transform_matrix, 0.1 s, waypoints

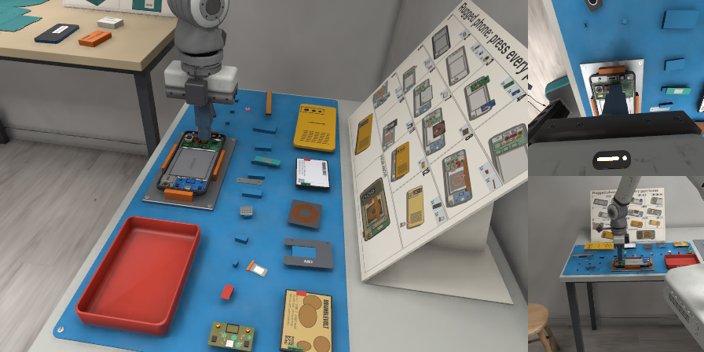R 514 257 41, -1 -1 -100, 95 -30 -1, 0. Camera 502 -311 407, 17 75 -64, 98 -18 5
matrix: 0.299 0.954 -0.008 0.514 0.954 -0.299 -0.007 0.257 -0.009 -0.005 -1.000 0.041; gripper: 0.000

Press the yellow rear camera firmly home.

matrix: 0.299 0.954 -0.004 0.516 0.954 -0.299 -0.004 0.256 -0.005 -0.003 -1.000 0.041
